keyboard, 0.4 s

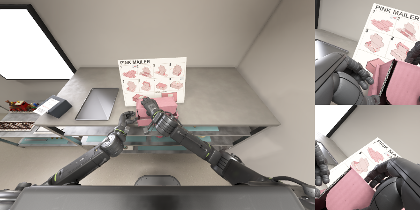R -65 461 340, -28 83 48, -41 -56 72, 48, tips 14 8 105, 18 69 105, 3 68 105, -11 69 102, -23 71 92. L -128 504 320, 63 49 60, 62 15 -77, 18, tips 13 -24 104, 17 -55 105, 3 -55 105, -10 -55 102, -23 -57 92. Base. Head 0 52. Camera 1452, 0 78 62, 100 0 0

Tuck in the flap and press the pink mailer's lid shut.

R> d1 f17 s6 i4 j2 x2 thumb -1 1 0 L> z7
